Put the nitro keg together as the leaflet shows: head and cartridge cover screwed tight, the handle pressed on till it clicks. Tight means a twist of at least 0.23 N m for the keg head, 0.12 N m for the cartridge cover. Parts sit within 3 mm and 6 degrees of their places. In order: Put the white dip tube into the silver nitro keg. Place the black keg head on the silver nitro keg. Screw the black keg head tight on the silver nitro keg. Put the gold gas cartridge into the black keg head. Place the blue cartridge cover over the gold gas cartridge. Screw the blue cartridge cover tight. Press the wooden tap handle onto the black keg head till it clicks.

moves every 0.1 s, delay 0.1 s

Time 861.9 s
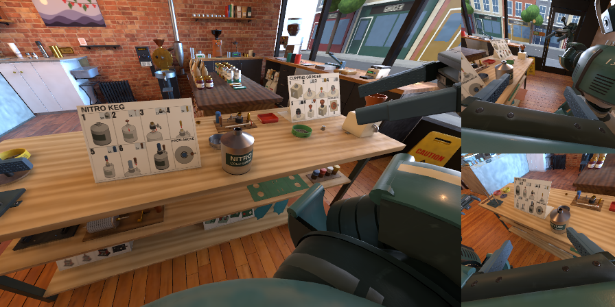C537 R548522310429550549555497583110e616563274 L425543282592508538538508408110e392590210 E461537

hold
E510508
E535528
E569556
E599581
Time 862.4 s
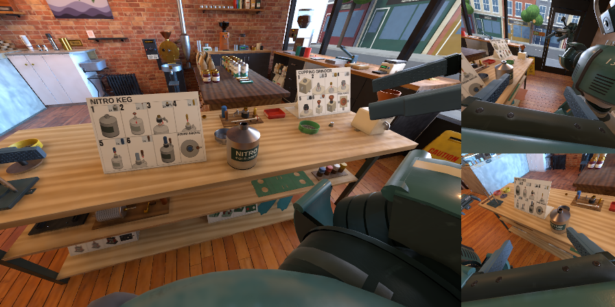C540 R554521307433550554561497579110e618562266 L429542288595508532531508405110e391589218 E465541

E616595
E614593
E592575
E558547
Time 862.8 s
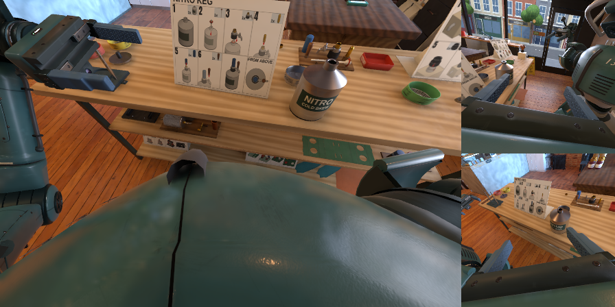C562 R583514280464550578590497544110e623555215 L462535318599508486486508401110e398582272 E492562

hold
hold
hold
hold
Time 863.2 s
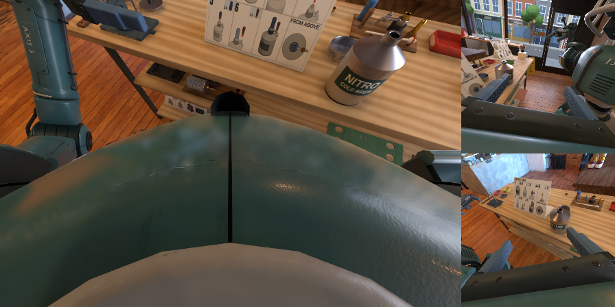C569 R588512269475550583595497530110e618553199 L475533325596508472472508404110e404580289 E500569

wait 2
E499497
E494479
E487449
E479417
E474397
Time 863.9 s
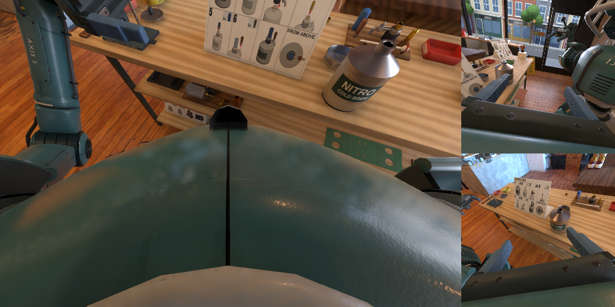C565 R588513269474550582595497532110e619554200 L473534323596508474473508404110e403581286 E499565

E474398
E480420
hold
hold
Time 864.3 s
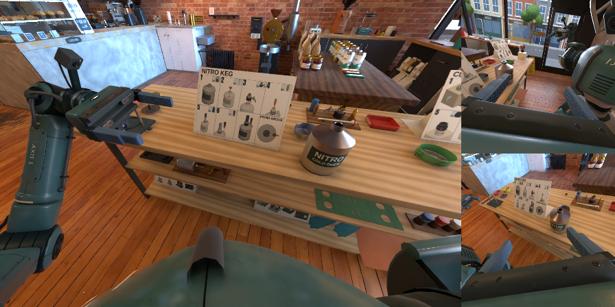C541 R584521273465550579591497542110e622562207 L464542314598508484483508402110e399589270 E493541

hold
hold
hold
hold
hold
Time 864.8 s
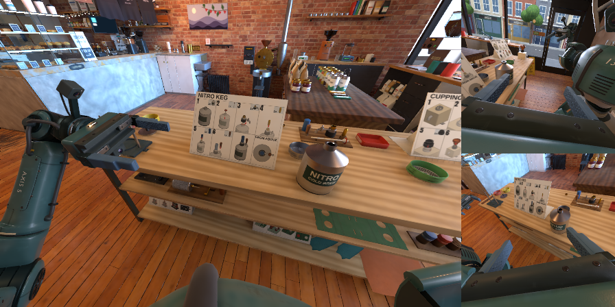C537 R583522274464550579590497543110e623563209 L463543313599508486485508401110e398590268 E492537

hold
B500498501
B500495501
B500492502
B500490502
B500487503
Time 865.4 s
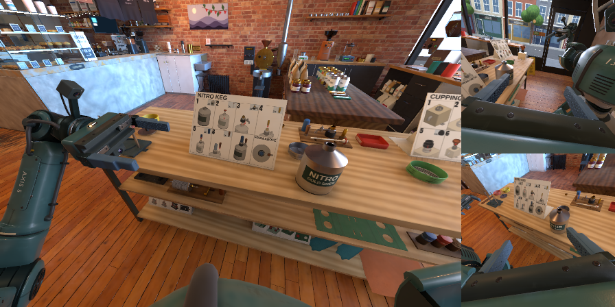C537 R583522274464550579590497543110e623563209 L463543313599508486485508401110e398590268 E492537

B500485504
B500482505
B501480505
B501477506
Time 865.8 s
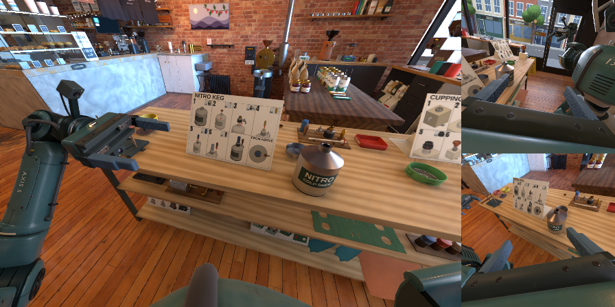C537 R583522274464550579590497543110e623563209 L463543313599508486485508401110e398590268 E492537

B500475506
B500473507
B500471507
B501469508
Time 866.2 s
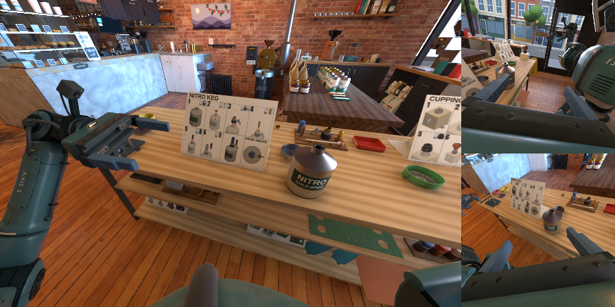C537 R583522274464550579590497543110e622563209 L463543313599508486485508401110e398590268 E492537

B501467508
B501466509
B500464509
B500463509
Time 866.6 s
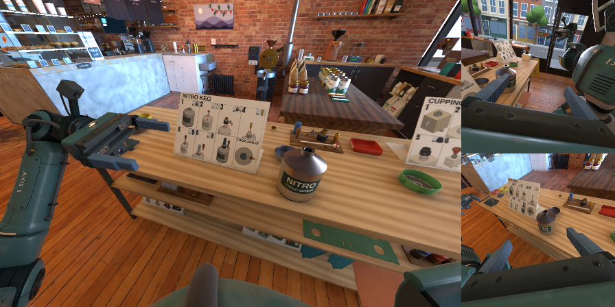C537 R583522274464550579590497543110e623563209 L463543313599508486485508401110e398590268 E492537

B501462509
B501461510
B501460511
B501459511
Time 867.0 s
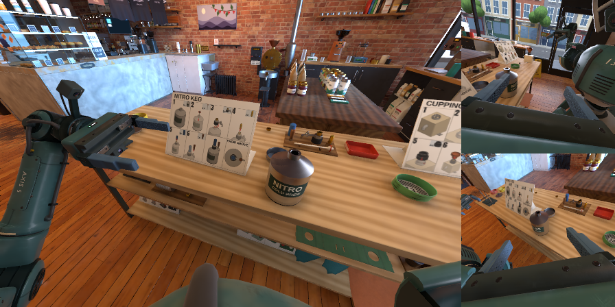C537 R583522274464550579590497543110e623563209 L463543313599508486485508401110e398590268 E492537

B501458510
B501458510
B501458510
B501458511
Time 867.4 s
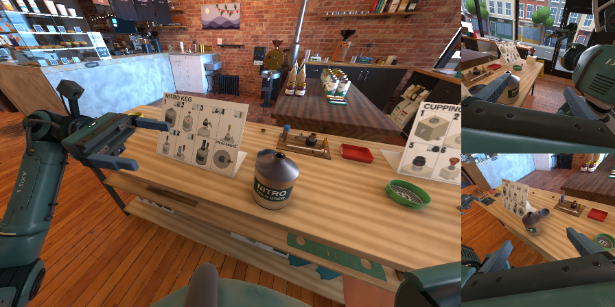C537 R583522274464550579590497543110e622563209 L463543313599508486485508401110e398590268 E492537

B500458511
B500459511
B501459510
B501460510
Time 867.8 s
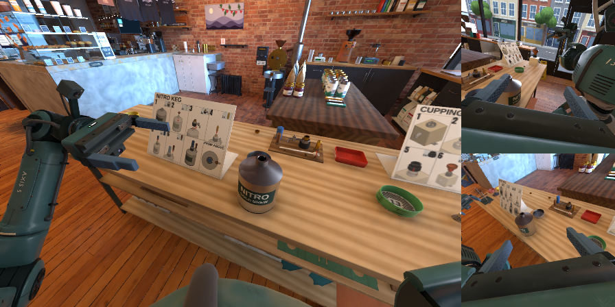C537 R583522274464550579590497543110e622563209 L463543313599508486485508401110e398590268 E492537

B501461510
B501462510
B501463509
B500464509
